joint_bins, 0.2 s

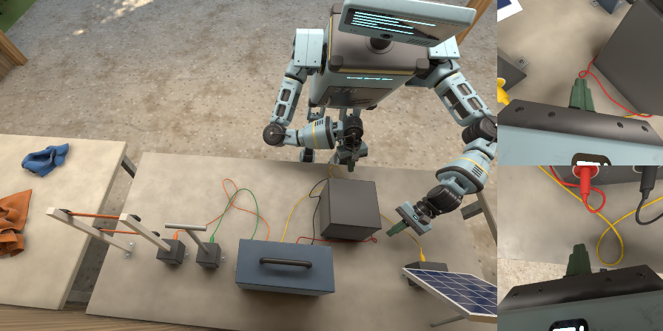R joints 75 20 -65 123 44 -101 71, 413 -14 46, 30 22 -93, 21 -96 -16, 0. L joints 105 30 -91 71 98 -40 -20, 685 96 59, 39 -55 -74, -82 -58 0, 0. Torso joints 423. Base. Camera 981 -382 997, -50 -6 -86, -9 100 -2

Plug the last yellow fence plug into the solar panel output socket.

132 104 116 112 100 117 151 1 118 112 137 110 137 128 101 0 128 128 128 128
